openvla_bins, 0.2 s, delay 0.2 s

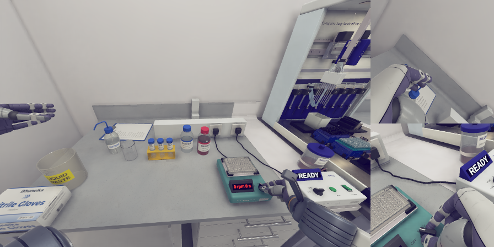R 310 247 482, -36 36 86, 85 -26 46, 0, tips 15 36 124, 16 55 125, 7 44 65, -10 41 57, -21 40 52. L -413 -34 369, 74 -11 66, 65 32 -69, 96, tips 15 12 123, 21 -106 124, 4 -106 125, -13 -107 122, -28 -104 102. Base. Camera 527, 0 -86 -51

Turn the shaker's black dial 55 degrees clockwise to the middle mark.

127 128 128 127 151 142 0 128 128 128 128 128 128 128 128 128 128 128 128 128 129 127 128 128 128 128 128 128 255 128 128 128 128 128 128 128 128 128 128 128 128 128 128 128 128 128 128
